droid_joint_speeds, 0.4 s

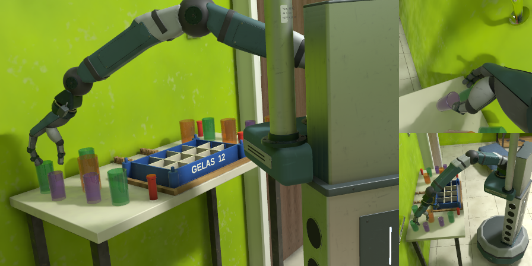R joints -66 56 63 25 0, 351 685 113, 0 0 -100, 41 91 0, 52, tips 15 13 125, 21 80 126, 4 80 125. Torso joints 612. Base. Camera -848 504 411, 96 -19 -22, -22 -97 -8

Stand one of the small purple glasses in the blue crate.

[-0.01, 0.02, 0.21, -0.25, 0.00, 0.46, 0.000, 0.000, 0.000, 0.000, 0.000, 0.000, 0.000, 0.000, 0.000, 0.000, 0.000, 0.000, 0.000]
